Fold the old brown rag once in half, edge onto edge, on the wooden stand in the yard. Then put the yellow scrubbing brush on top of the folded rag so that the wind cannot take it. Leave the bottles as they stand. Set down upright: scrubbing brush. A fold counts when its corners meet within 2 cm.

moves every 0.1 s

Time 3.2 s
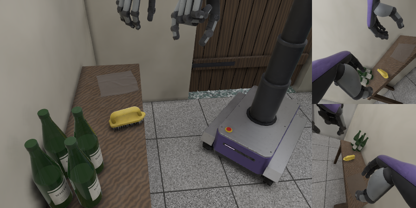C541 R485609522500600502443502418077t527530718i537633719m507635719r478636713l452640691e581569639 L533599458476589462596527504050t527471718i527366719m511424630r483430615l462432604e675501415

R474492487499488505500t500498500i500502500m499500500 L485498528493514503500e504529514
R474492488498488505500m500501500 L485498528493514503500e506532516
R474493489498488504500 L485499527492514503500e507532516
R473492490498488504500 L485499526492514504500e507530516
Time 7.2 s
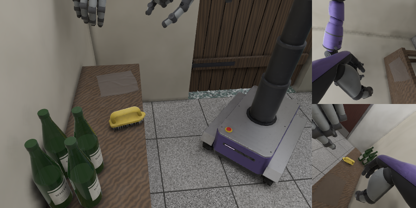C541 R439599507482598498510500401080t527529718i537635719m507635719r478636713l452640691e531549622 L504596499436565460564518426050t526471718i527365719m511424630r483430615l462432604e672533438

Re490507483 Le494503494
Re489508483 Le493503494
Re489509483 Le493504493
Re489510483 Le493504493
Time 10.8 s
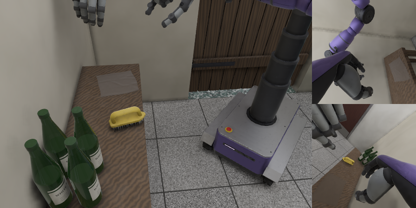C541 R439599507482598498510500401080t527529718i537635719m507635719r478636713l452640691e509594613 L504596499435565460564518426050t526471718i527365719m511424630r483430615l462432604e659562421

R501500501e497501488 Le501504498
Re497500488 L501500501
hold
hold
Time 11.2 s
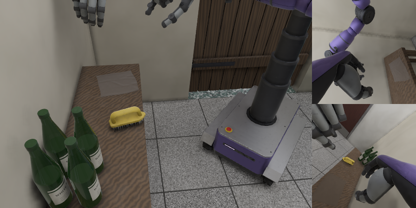C541 R439599507482598498510500401080t527529718i537635719m507635719r478636713l452640691e508595613 L504596499435565460564518426050t526471718i527365719m511424630r483430615l462432604e659562421

hold
hold
hold
hold
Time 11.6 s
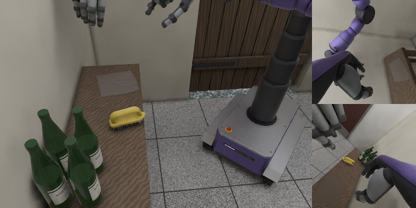C541 R439599507482598498510500401080t527529718i537635719m507635719r478636713l452640691e508595613 L504596499436565460564518426050t526471718i527365719m511424630r483430615l462432604e659562421

R501501501 L502501501
R502505501e497502492 L502505501e502515500
R501511501e496506494 L501510501e501526502
R501516501e496511494 L500517501e501532502
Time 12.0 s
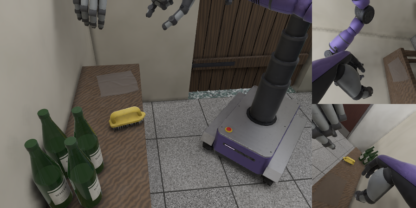C541 R439603507482598498510500401080t527529718i537635719m507635719r478636713l452640691e508597614 L504599499436566461564518426050t526471718i527365719m511424630r483430615l462432604e659567421

R500518501e496514493 L500519501e501533502
R501522501e497517494 L501522502e501536502
R501526501e498519495 L502526502e502539502
R501524502e497519493 L501524501500500500500e502535501
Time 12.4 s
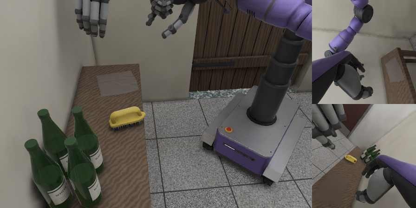C541 R439613507482598498510500401080t527529718i537635719m507635719r478636713l452640691e507604616 L504610499436566461564518426050t526471718i527365719m511424630r483430615l462432604e659582423

R501520502500500499500e496518491 L501521500e501531500
R501519501e496518491 L501519500e500529500
R501519500e496518491 L501519501e500529500
R501521501e497520491 L500521502e500529500
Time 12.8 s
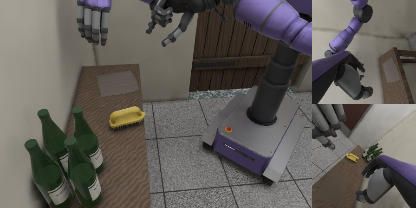C541 R439621507483599499510500401080t527529718i537635719m507635719r478636713l452640691e507613617 L504617499436566461564518425050t526471718i527365719m511424630r483430615l462432604e658594423

R501521501e497520492 L501522501e500529500
R502520501e497520492 L501520501e500529500
R501519501e496519491 L501519501e500528499
R500520502e497520491 L501520501e499529500
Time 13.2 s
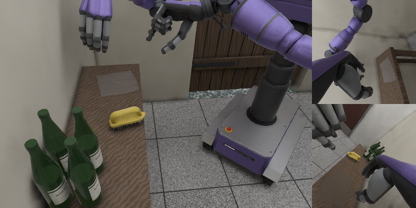C541 R439631507483599499510500401080t527529718i537635719m507635719r478636713l452640691e506621618 L504627499436566461564518426050t526471718i527365719m511424630r483430615l462432604e658606423

R500521502e497521491 L501521501e500529500
R501520501e497520491 L501520501e499528500
R501519500e496519491 L501519501e499527499
R501520500e496520491 L501520502e499528500
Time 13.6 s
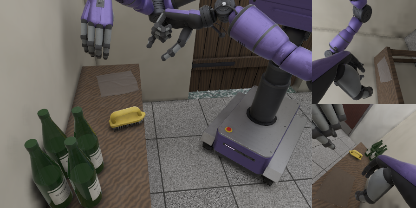C541 R439640507483599499510500401080t527529718i537635719m507635719r478636713l452640691e505630619 L504636499436566461564518425050t526471718i527365719m511424630r483430615l462432604e657618424

R501521501e496521492 L501521501e499530500
R501521501e496521492 L501522501e499531500
R501520501e496521492 L501521501e499530500
R501520501e496521491 L501519501e499529500
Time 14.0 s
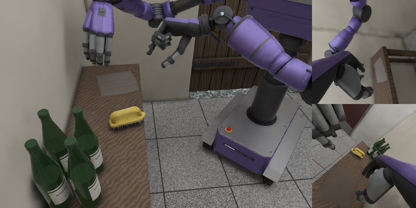C541 R439649507483599499510500401080t527529718i537635719m507635719r478636713l452640691e504639620 L504646499436566461564518426050t526471718i527365719m511424630r483430615l462432604e656630424

R500520502e496520491 L501519501e499529500
R500520501e496520492 L501520501e499529500
R501520501e496520492 L500521501e499529500
R502519501e496520492 L500519500e499529500
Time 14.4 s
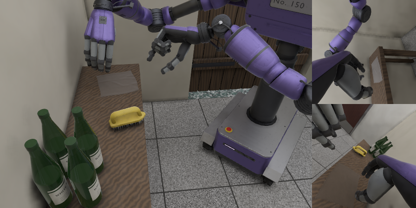C541 R439658507483599499510500401080t527529718i537635719m507635719r478636713l452640691e503647621 L504655499436566461564518426050t526471718i527365719m511424630r483430615l462432604e655642424

R501517501e495519493 L501517500e499529500
R500517501e495518493 L501517501e499530500
R500516501e495518493 L501517502e498529501
R501513501e494517492 L501514501e497527501
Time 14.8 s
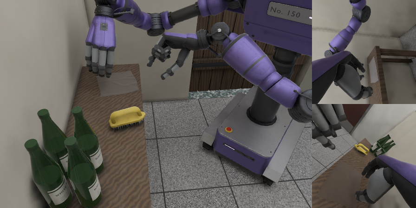C541 R439665507483599499510500401080t527529718i537635719m507635719r478636713l452640691e502655623 L504662499436566461564518426050t526471718i527365719m511424630r483430615l462432604e654654425

R501507501e495512493 L501508501e498521501
Re496505494 Le500513502
R500498501499500501500
R501499501
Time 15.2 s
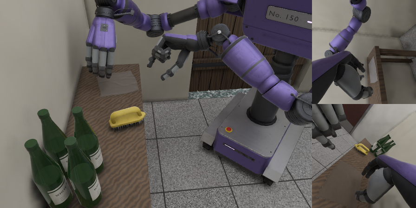C541 R439666507482598498511500401080t527529718i537635719m507635719r478636713l452640691e501657623 L504663499435566461564518425050t526471718i527365719m511424630r483430615l462432604e653659426

R501502501500500500500
L500502500
hold
R500499500t500508500i500491500m500491500r500492500l500492500 L499499503499501501500t500490500i500508500
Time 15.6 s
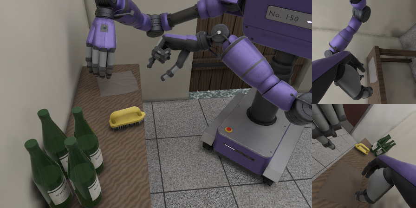C541 R439666507483598498511500401080t527529718i537635719m507635719r478636713l452640691e501657623 L504663499436566461564518425050t526471718i527366719m511424630r483430615l462432604e653659426

R497501499500499499500t500512500i500488500m500488500r500488500l500489500 L494501505498502501500t500486500i500512500e499492494
R493503497500496498500t500512500i500488500m500488500r500488500l500489500 L486504508497505501500t500487500i500512500e494477489
R488505495500494497500t500510500i500495500m500490500r500490500l500489500 L477506512495509501500t500496500i500506500e489459485
R487508494501494496500t500502500i500495500m500495500r500495500l500495500 L469509516494513501500t500498499i500504499m500500499r500500499l501500499e486455490
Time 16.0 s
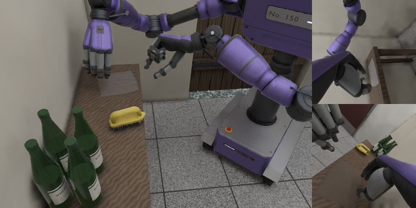C541 R436668505486599498517500401052t527543718i537622720m507620719r478621713l452625691e499656619 L496665503431562462557513419031t527458718i527377719m511424630r483430615l462432604e649649424

R487510494501494496500t500502500i500496500m500496500r500496500l500496500 L462510519494516501500t499499500i499503500m500499500r500500501l501500500e484461501
R489511495500494497500t500498500i500499500m500499500 L461511520494517502500t499496500i499504500e483462507
R492510497500496498500t500504499i500499499m500498499 L464510519495516502500t500497501m500500501r500500501e484456508
R495508498500497499500t500503500i500499500m500499500l500499500 L471510516496515503500t500497500r500500499e487464509
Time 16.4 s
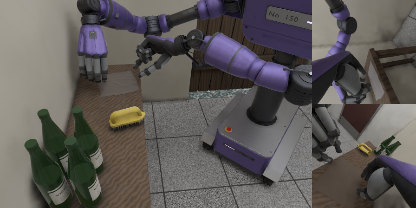C541 R431673503493600498525499403048t527544717i537619719m507618719r478618713l452623691e497654610 L479670512424558470539503408026t526455718i526380719m511424630r483430616l463432604e641630428

R498506499500498499500t500504500i500497500m500499500 L479511510497512503500t501491498i501509498m500500496r500499495l500499496e492483510
R498506500500498499500t500508499i500495500m500498500 L486514506499509502500t500498499i500503499m500499500r500500499l500499500e496501509
R499506500500498499500t499500500i501500500m499500500 L492513505t501494499i501506499m500500497r500500497l500499498e498508507
R499507500500498500500t499499500i500501500m500501500 L495511504501502501500t500503501i500498501m500500502r500500502l500500502e498509506
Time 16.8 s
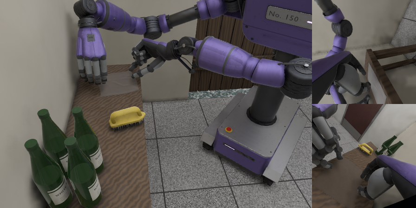C541 R430676503495600498529499404041t527549717i537616719m507617719r478618713l452622691e497654608 L473676515420556476529501404018t527449716i527386718m511424627r483429613l463431602e637626433

R500507500500498500500 L498510503t500497500i500503500m500500498r500500498l501500498
R500506500i500501500 L500510504t500505501i499497501m500500503r500500503l501501502
R500505500 L500510503t500504501
R500505500 L501509502
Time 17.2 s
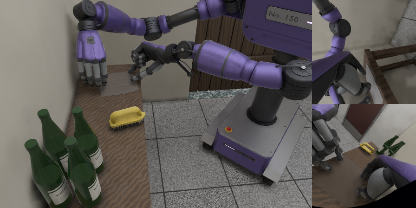C541 R430679502496600498531499405045t526547717i537617719m507618719r478618713l452622691e497654607 L472680515420555477529502404022t527452717i527383719m511424629r483430615l463432604e637629434

R501505501 L501508502m499499501
R501504501 L502505502
R501502501 L502503502
hold
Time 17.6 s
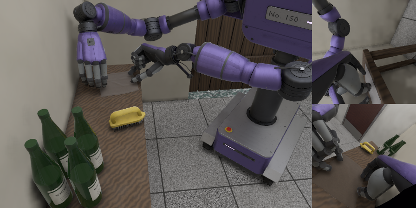C541 R430681502495600498530499405045t526547717i537618719m507618719r478618713l452622691e497655607 L471682516420555477529502404024t526454718i527382720m511424630r483430616l463432604e637631435

L502501501m499500500
Li501500500
hold
hold
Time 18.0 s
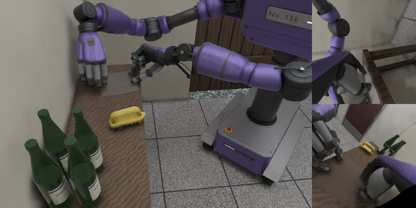C541 R430681502495600498531499405045t526547717i537618719m507618719r478618713l452622691e497655607 L471683516420555477529502404024t526454718i528382720m510424630r483430616l463432604e637631435

Lm499500500
hold
hold
Lm499500500
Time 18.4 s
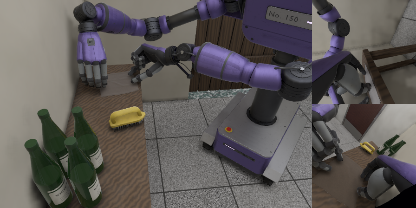C541 R430681502495600498531499405045t526547717i537618719m507618719r478618713l452622691e497655607 L471683516420555477529502404024t526454718i528382720m509424630r483430616l463432604e637631435

Li501500500
Lm498500500
Li501500500
Li501500500
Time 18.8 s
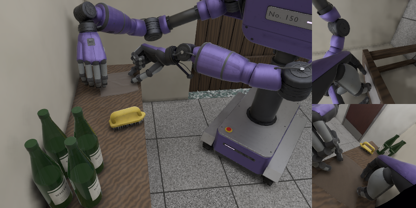C541 R430681502495600498531499405045t526547717i537618719m507618719r478618713l452622691e497655607 L471683516420555477529502404024t526454718i530383720m508424630r483430616l463432604e637631435

R500501500 L503501501
R500503500 L503502502m499500500
R501505500 L503503502500500499500
R501504501 L502503502m499500500
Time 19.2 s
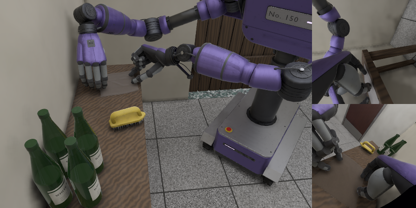C541 R430683502496600498531499405045t526547717i537618719m507618719r478618713l452622691e497656607 L472684516420556477529502404024t526454718i531383720m507424630r483430616l463432604e637631435

R501502501 L502502501m499500500
R501501501 L502503501i500499500m498500500
R501503501 L502503501i499500500m499500500
R501503501 L502504501i498499500m501500500
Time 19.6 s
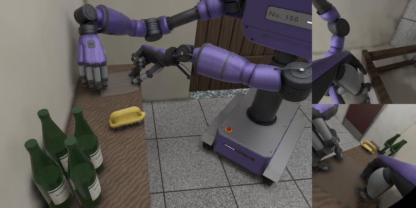C541 R430683502495600498530499405045t526547717i537618719m507618719r478618713l452622691e498657608 L472684516420556477529502404024t526454718i532383720m506424630r483430616l463432604e637632435

R501499501 L501499501500500500500i496499500m502500500
Li495499500
Lm501500500
Rt500499501 Li499501500
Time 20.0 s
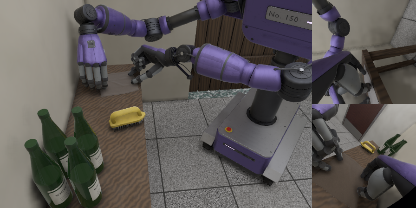C541 R430683502495600498530499405045t526547717i537618719m507618719r478618713l452622691e498657608 L471684516420556477529503404025t526454718i528381720m509424629r483430616l463432604e637632435

L503499501m501500501
Lm500500501
hold
R500501501 L502501501
